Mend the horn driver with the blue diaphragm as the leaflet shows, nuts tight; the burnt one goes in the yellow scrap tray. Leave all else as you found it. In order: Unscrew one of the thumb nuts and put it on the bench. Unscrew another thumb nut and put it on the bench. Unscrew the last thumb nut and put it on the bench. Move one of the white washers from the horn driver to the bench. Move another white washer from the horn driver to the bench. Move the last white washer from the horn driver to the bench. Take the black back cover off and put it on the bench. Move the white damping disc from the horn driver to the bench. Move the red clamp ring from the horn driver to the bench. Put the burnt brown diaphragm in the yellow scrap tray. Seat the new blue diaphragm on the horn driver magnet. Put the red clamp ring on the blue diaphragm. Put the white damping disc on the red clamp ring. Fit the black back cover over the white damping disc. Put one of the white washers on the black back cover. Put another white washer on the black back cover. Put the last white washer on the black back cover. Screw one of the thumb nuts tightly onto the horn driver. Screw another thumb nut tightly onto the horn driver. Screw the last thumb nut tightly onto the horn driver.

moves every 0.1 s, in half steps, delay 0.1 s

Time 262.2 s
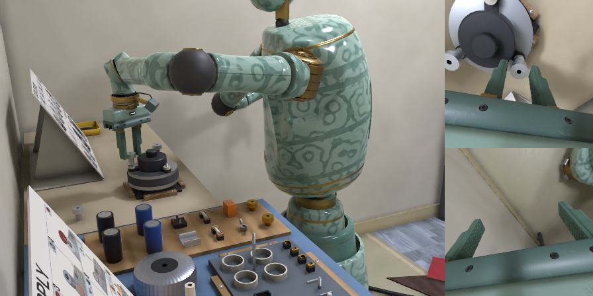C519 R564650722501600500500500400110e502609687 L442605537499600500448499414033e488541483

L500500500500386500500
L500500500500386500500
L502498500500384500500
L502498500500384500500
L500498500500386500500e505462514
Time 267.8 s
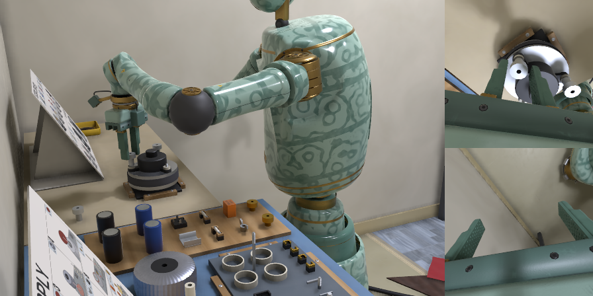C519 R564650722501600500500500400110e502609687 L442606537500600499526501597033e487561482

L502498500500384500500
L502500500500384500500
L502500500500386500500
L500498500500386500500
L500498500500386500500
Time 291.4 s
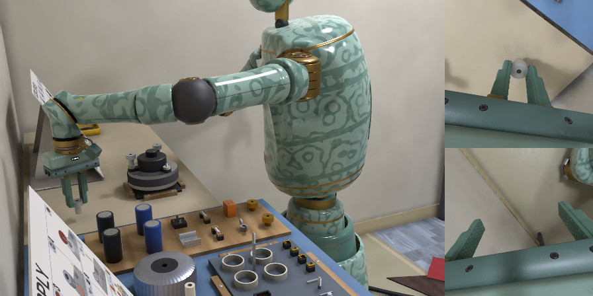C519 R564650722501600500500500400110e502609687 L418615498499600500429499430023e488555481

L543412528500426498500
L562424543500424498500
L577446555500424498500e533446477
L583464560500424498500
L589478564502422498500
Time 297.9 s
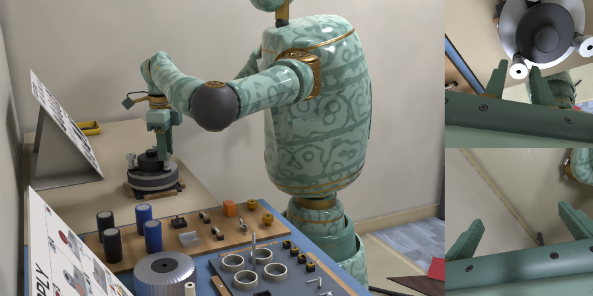C519 R564650722501600500500500400110e502609687 L465605534500600500500500600033e499556470

L500498500498384500500
L500498500498386500500
L500498500500386500500
L502498500500384502500
L502500500500384500500
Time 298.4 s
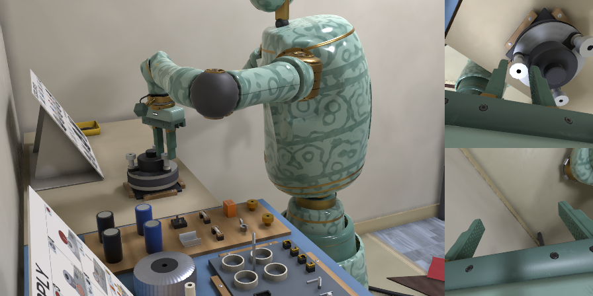C519 R564650722501600500500500400110e502609687 L465605534499600500413500549033e499550470

L500500500500384500500
L500498500500386500500
L502498500500384500500
L502500500500384500500
L500500500498386500500e500472504
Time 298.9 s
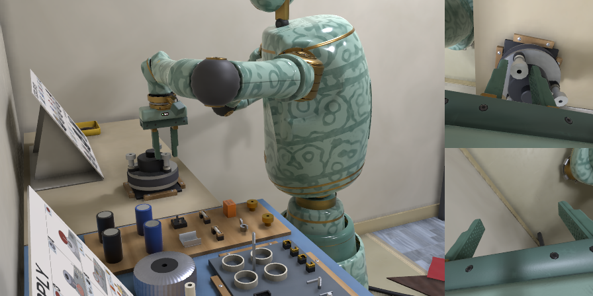C519 R564650722501600500500500400110e502609687 L465605534499600500415499448033e500545471

L500498500498384500500
L500498500500384500500
L502500500500384500500
L502500500500386500500
L500498500500386500500
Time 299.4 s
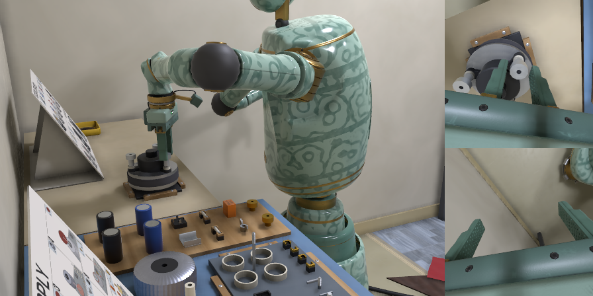C519 R564650722501600500500500400110e502609687 L465605534500600499503499400033e500538472

L500498500500384502500
L502498500500384502500
L502500500500392500500
L500500500500432500500
L500498500
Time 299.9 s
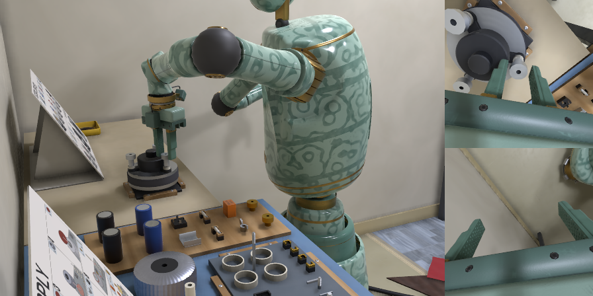C519 R564650722501600500500500400110e502609687 L465605534500600500582500442033e500532474

L502498500500496500500
hold
hold
L500500500500502500467
hold
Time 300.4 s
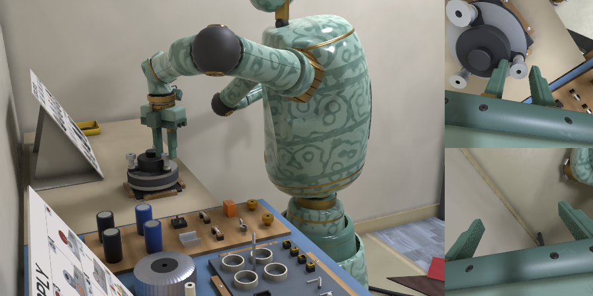C519 R564650722501600500500500400110e502609687 L465605534500600500583500444027e500532474

hold
hold
L502500500500508500500
L502500500500546500500
L500500500500590500500
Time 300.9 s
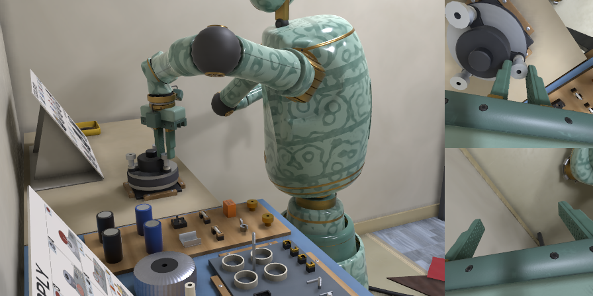C519 R564650722501600500500500400110e502609687 L465605534500600499574500433023e500533474

L500500500500612500500
L500500500500614500500
L500500500500614498500
L502500500500616498500
L502500500500616500500e498518498
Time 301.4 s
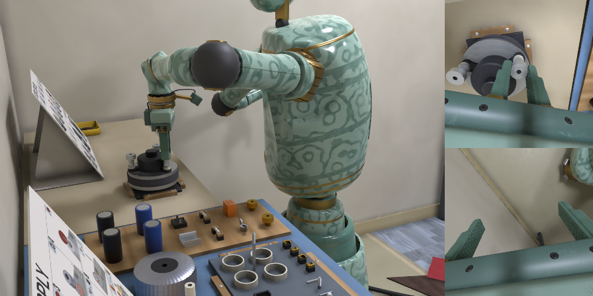C519 R564650722501600500500500400110e502609687 L465605534499600499480499402023e500540472

L502500500500616500500
L502500500500616498500
L502500500500616498500
L502500500500616498500
L502500500500616498500
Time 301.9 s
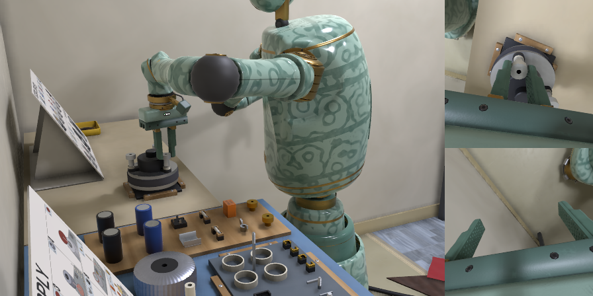C519 R564650722501600500500500400110e502609687 L465605534499600499405499469023e499545471

L502500500500616498500
L502500500502616498500
L502500500502616498500
L502500500500614498500
L502500500500614500500
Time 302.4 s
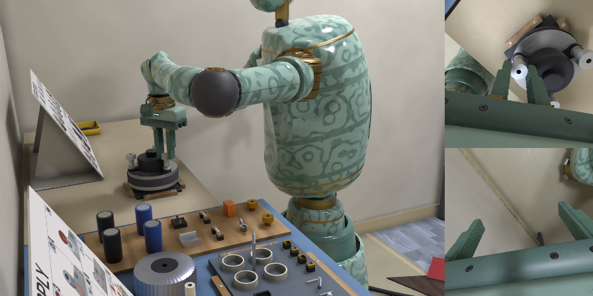C519 R564650722501600500500500400110e502609687 L465605534499600500426500568023e499552470

L502500500500616500500
L502500500500616498500
L502500500500616498500
L502500500500616500500
L502500500500616500500
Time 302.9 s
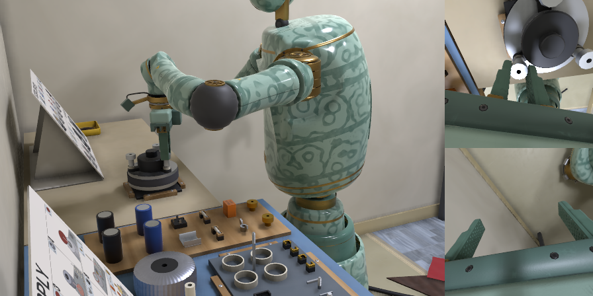C519 R564650722501600500500500400110e502609687 L465605534499600500523501597023e499558470

L502500500500616498500e498516502
L502500500500614500500
L502500500500616500500
L502500498500608498500
L502500498500568500500
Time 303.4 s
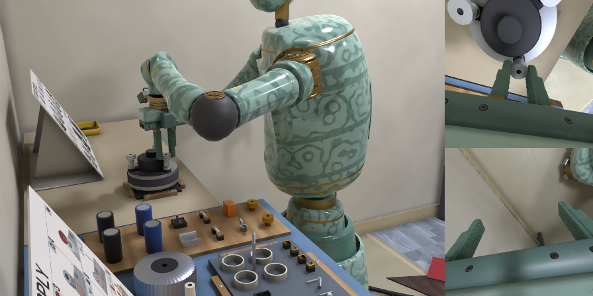C519 R564650722501600500500500400110e502609687 L465606534499600500595501530023e498564471

L502498498500526500500
hold
hold
L502498498500500500510
hold
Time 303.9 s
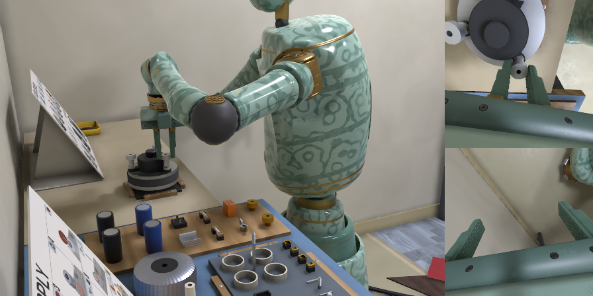C519 R564650722501600500500500400110e502609687 L465606534499600500598501518031e498565471

hold
L500500500
L500500502500490500500
L500500502500452500500
L500498500500410500500
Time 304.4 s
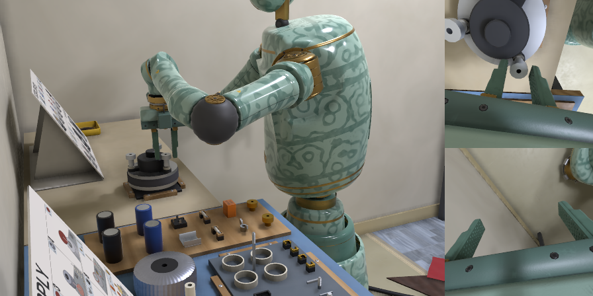C519 R564650722501600500500500400110e502609687 L465606534499600500597501524033e498564471

L500498500500388500500
L502500500500384500500
L502500500500386500500
L500498500500386500500
L500498500500384500500
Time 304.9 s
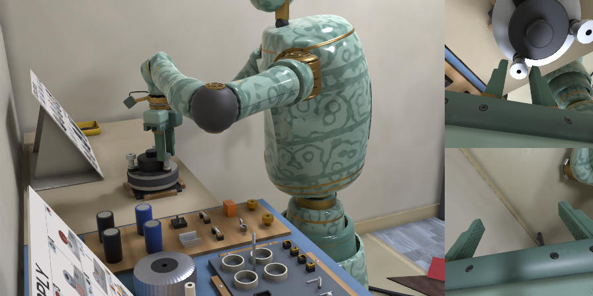C519 R564650722501600500500500400110e502609687 L465606534500600500521500598033e499557470

L502498500500384500500
L502500500500384500500
L500500500498386500500
L500498500498386500500
L502498500500384500500
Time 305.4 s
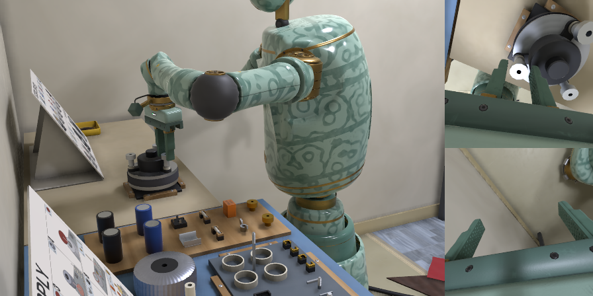C519 R564650722501600500500500400110e502609687 L465606534500600499425500566033e499551470

L502498500500384500500
L500500500500384500500
L500500500500384500500
L500498500500384500500
L502498500498386500500
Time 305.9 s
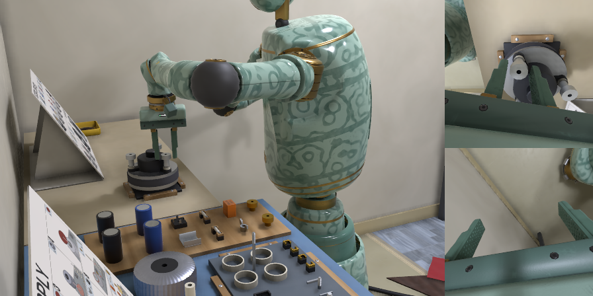C519 R564650722501600500500500400110e502609687 L465606534500600500406500467033e500546471

L502498500498386500500
L500498500500386500500
L500500500500384502500
L500500500500384500500
L502498500500386500500
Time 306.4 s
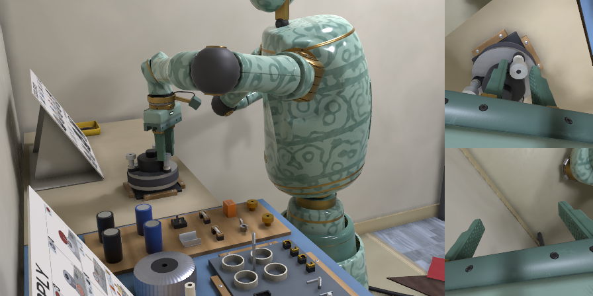C519 R564650722501600500500500400110e502609687 L465606534500600500482500402033e500540472

L502498500500384500500
L502498500500384500500
L500498500500386500500e502468510
L500500500498392500500
L500500500498432502500
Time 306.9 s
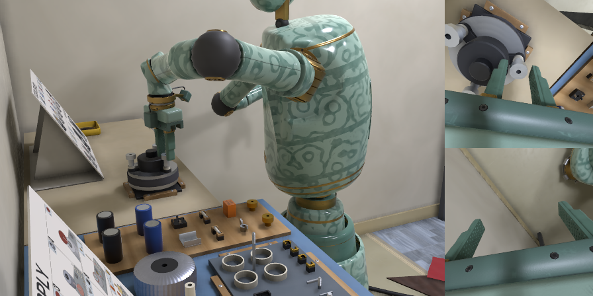C519 R564650722501600500500500400110e502609687 L465606534500600499576500435033e500532474

L500498500500474502500
L502498500
hold
L500500500500500500467
hold
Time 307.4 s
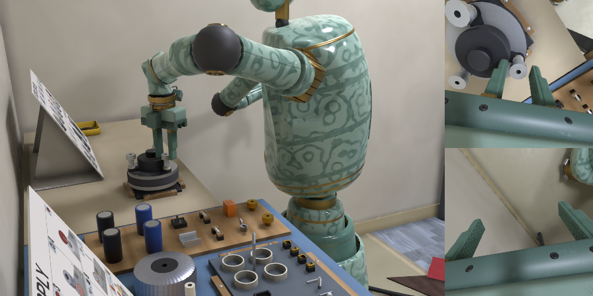C519 R564650722501600500500500400110e502609687 L465606534499600500583500444033e501531474

hold
hold
L502498500500508500500
L502500500500548500500
L502500500500590498500
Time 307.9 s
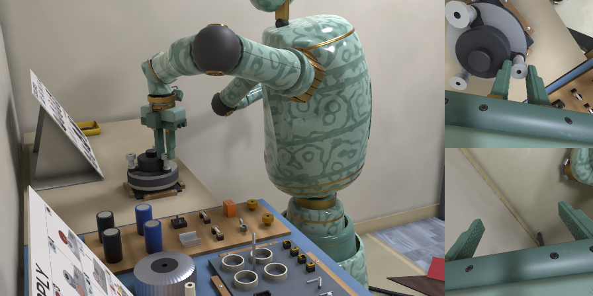C519 R564650722501600500500500400110e502609687 L465606534499600500574500433023e500532474

L502500500500612498500
L500498500500616498500
L500498500500616498500
L502500500500616500500
L502500500500614500500
